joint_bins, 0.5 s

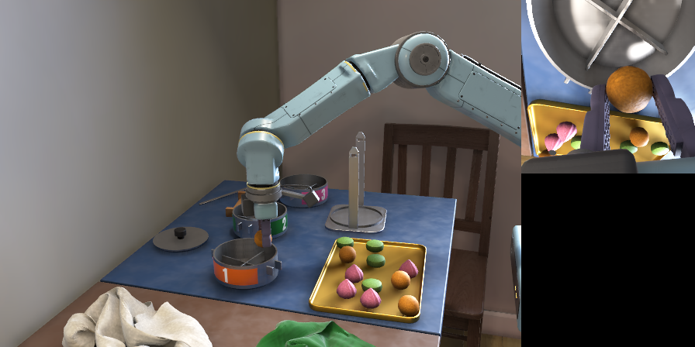R joints -15 52 14 70 -32 69 -18, 651 235 84, 0 0 -100, 48 -88 0, 34. Torso joints 464. Camera 290 1201 566, 34 -89 -32, -94 -34 -4

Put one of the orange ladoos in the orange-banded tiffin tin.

128 135 127 129 130 118 132 120 128
